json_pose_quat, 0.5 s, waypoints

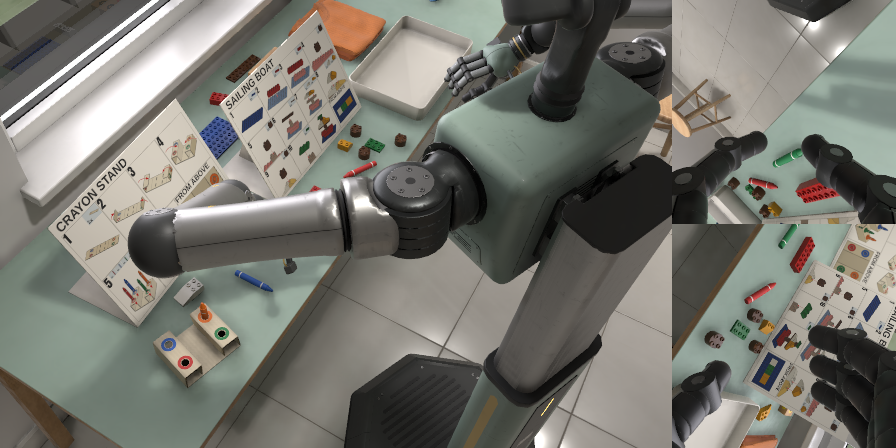R 458 -302 263, 34 69 -64, 14 64 75, 56, tips 0 -48 145, 23 26 146, 0 26 147, -23 27 147. L 375 180 117, -9 -58 -81, 53 66 -53, 24, tips 0 22 145, 23 -101 131, 0 -20 147, -23 -103 129. Base. Camera -328 697 1336, 47 -39 -79, -60 -80 3
{"right": {"position": [0.458, -0.302, 0.263], "rotation": [0.130, 0.134, 0.897, 0.401], "gripper": 0.056, "thumb": [0.000, -0.048, 0.145], "index": [0.023, 0.026, 0.146], "middle": [0.000, 0.026, 0.147], "ring": [-0.023, 0.027, 0.147]}, "left": {"position": [0.375, 0.180, 0.117], "rotation": [0.045, 0.277, 0.911, -0.304], "gripper": 0.024, "thumb": [0.000, 0.022, 0.145], "index": [0.023, -0.101, 0.131], "middle": [0.000, -0.020, 0.147], "ring": [-0.023, -0.103, 0.129]}, "base": [0.000, 0.000, 0.000]}

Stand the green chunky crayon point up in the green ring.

{"right": {"ring": [-0.023, 0.026, 0.147]}, "left": {"position": [0.445, 0.095, 0.094], "rotation": [0.168, 0.504, 0.829, -0.176], "gripper": 0.025, "thumb": [0.000, 0.023, 0.145], "index": [0.023, -0.103, 0.129], "ring": [-0.023, -0.104, 0.129]}, "base": [0.000, 0.000, 0.001]}
